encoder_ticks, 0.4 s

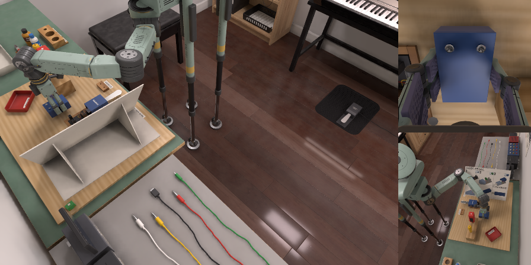R joints -49 101 85 99 78 93 130, 736 -12 52, 0 -1 -100, -2 -100 1, 57. Torso joints 563. Base. Camera 833 966 941, -40 -41 -82, -72 70 -1
1486,3198,3018,3178,2935,3102,3531,57,563,0,0,2048

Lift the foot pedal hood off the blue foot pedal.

1483,3187,3031,3186,2948,3090,3528,72,563,0,0,2048
